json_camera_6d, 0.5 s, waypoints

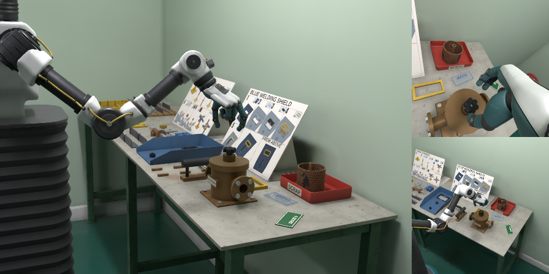R 71 -38 1569, 5 92 40, 93 10 -35, 56, tips 15 11 124, 24 83 126, 7 82 125, -10 40 63, -22 40 58. Base. Camera 577, 2 -97 -24
{"arm": {"position": [0.071, -0.038, 1.569], "rotation": [0.363, -0.386, 0.848, 0.930, 0.099, -0.353], "gripper": 0.056, "thumb": [0.015, 0.011, 0.124], "index": [0.024, 0.083, 0.126], "middle": [0.007, 0.082, 0.125], "ring": [-0.010, 0.040, 0.063], "little": [-0.022, 0.040, 0.058]}, "base": [0.000, 0.000, 0.000]}

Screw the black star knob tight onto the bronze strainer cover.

{"arm": {"position": [0.058, -0.115, 1.582], "rotation": [0.270, -0.850, 0.452, 0.929, 0.107, -0.355], "gripper": 0.056, "thumb": [0.015, 0.011, 0.124], "index": [0.024, 0.083, 0.126], "middle": [0.007, 0.082, 0.125], "ring": [-0.010, 0.040, 0.066], "little": [-0.021, 0.039, 0.060]}, "base": [0.000, 0.000, 0.000]}
